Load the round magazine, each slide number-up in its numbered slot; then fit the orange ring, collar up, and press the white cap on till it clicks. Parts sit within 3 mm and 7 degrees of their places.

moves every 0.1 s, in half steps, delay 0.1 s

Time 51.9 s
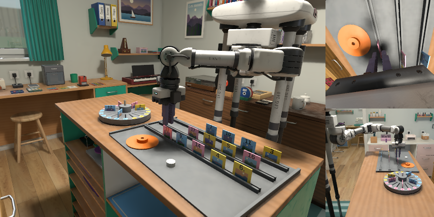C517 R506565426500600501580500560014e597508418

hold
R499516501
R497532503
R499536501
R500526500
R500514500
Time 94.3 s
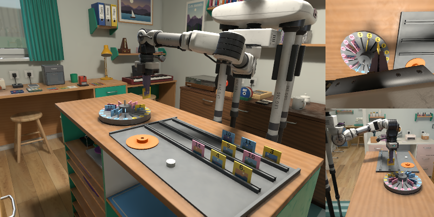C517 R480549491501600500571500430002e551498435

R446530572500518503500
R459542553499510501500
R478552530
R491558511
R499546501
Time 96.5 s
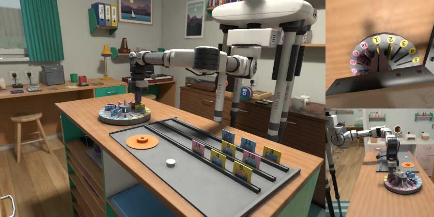C517 R472571502500600500565500424002e539509441

hold
hold
hold
hold
hold
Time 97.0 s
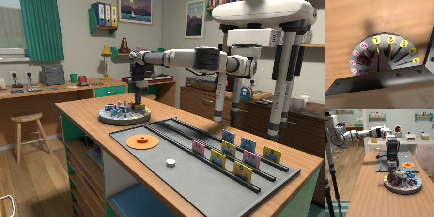C517 R472571502500600500565500424002e539509441

R500500500500500500512
hold
hold
hold
hold
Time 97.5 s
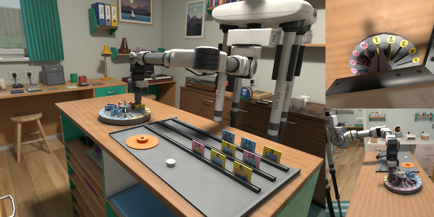C517 R472571502500600500565500424012e539509441

hold
R500498500
R500496500
R500486500
R500472500
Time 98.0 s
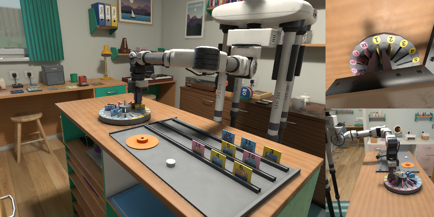C517 R472571502500600500565500424014e539509441

R506458495
R520450480500498500500
R538448464500492500500
R559458442500482500500
R572472431500472500500
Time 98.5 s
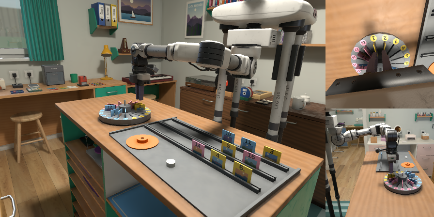C517 R477560498500600500568500426014e547503436

R575486428501464499500
R572494431501460499500
R571498432501460499500
R571500432500460500500
R571500432499460499500
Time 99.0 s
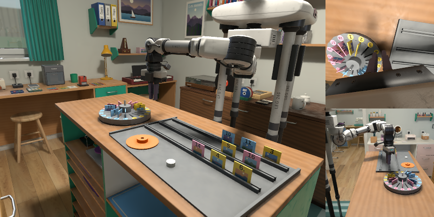C517 R495557480499600500587501451014e571500424

R571500432499460499500
R571500432501460499500
R571500432501460499500
R571500432500460500500
R571500432499460499500
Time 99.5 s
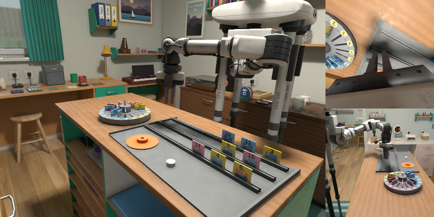C517 R512557463500600500599500484014e596499420

R572500431500460500500
R572500431500460500500
R571502432500460500500
R571500432500460497500
R571500432500458497500
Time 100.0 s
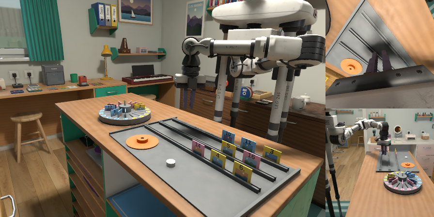C517 R530557446499600500598501519014e620500422

R571500432500458500500e585512523
R571502432500460500500e582512526
R571504429500462500500
R575510425499466499500
R572518431499474499500
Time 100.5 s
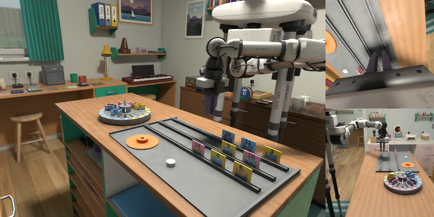C517 R548558428500600500586500551014e641502429

R560528444500484500500
R540532461
R520530480
R506522495499500499500
hold
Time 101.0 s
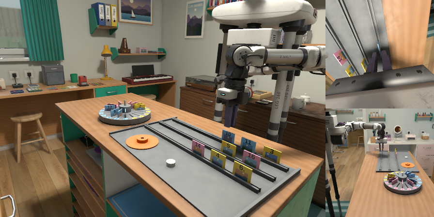C517 R559564418500600500580500560014e649506433

hold
hold
R499518499
R499534499
R499538499
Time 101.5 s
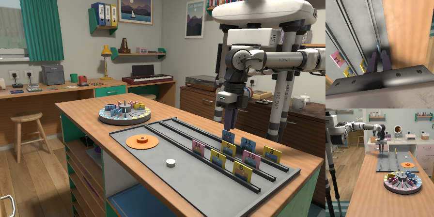C517 R559568418500600500580500560014e648508432

R500526500
R500514500
hold
hold
R500500500500500500486
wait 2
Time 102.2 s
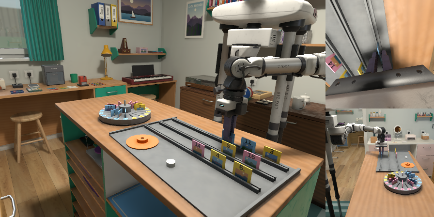C517 R559572418500600500580500560014e648509432

hold
hold
hold
hold
R500496500
R500490500
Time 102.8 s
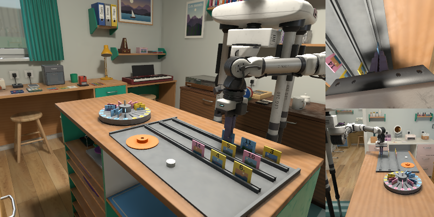C517 R559572418500600500580500560002e648509432

R500476500
R499458501
R491434505500502500500
R478416511500506500500
R450416525500514500500
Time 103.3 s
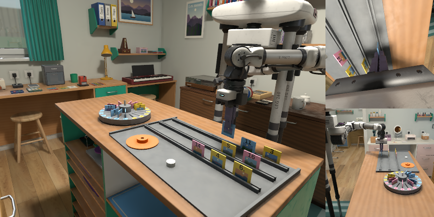C517 R557559419500600500581500558002e647503432

R427430538500524500500
R409454549500534500500
R405474550500538500500
R404488551500540500500
R402496552500540500500
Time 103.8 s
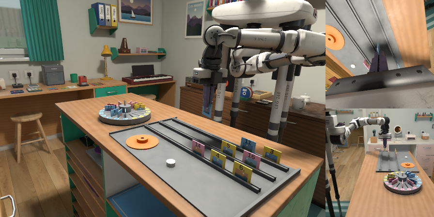C517 R536548430500600500594500534002e626497424

R402500552500542500500
R401502551501542501500
R401500551501542501500
R402500552500540500500
R402500552499540501500
